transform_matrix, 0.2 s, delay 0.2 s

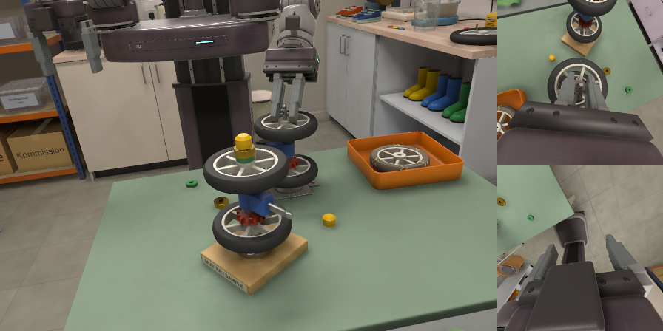R 348 -156 261, 0 0 -100, 0 -100 0, 94. L 394 267 162, 64 -14 -76, -22 -97 -1, 23. Camera 1057 308 394, -88 -16 -45, -13 99 -9
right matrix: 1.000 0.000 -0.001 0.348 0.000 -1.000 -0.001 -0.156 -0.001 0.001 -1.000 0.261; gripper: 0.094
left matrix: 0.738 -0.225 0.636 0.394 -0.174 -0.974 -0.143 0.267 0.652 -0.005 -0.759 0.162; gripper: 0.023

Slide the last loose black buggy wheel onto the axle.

right matrix: 1.000 0.000 -0.001 0.349 0.000 -1.000 -0.001 -0.156 -0.001 0.001 -1.000 0.261
left matrix: 0.738 -0.225 0.636 0.393 -0.174 -0.974 -0.142 0.267 0.652 -0.006 -0.758 0.162; gripper: 0.042
